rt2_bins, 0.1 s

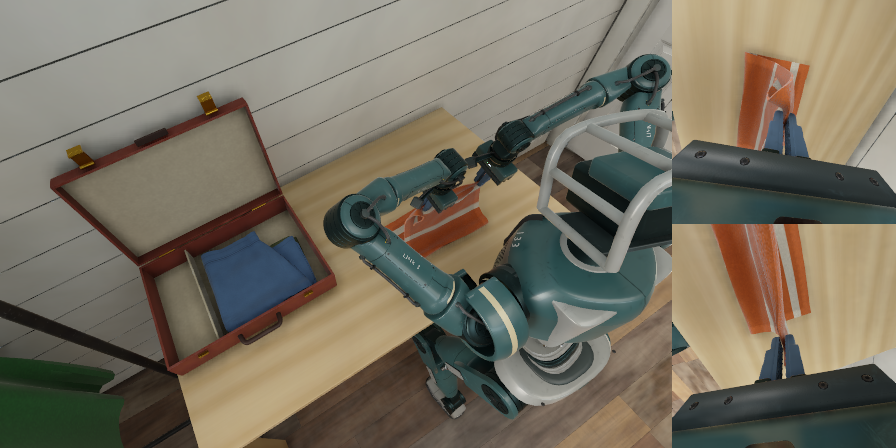R 367 -114 182, 21 0 -98, 98 0 21, 6. L 373 79 195, 21 1 -98, 98 0 21, 5. Base. Camera -37 514 1006, 51 -20 -84, -49 -87 -9

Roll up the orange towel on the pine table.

0 137 128 119 128 129 128 244 137 128 118 128 129 128 244 128 128 128
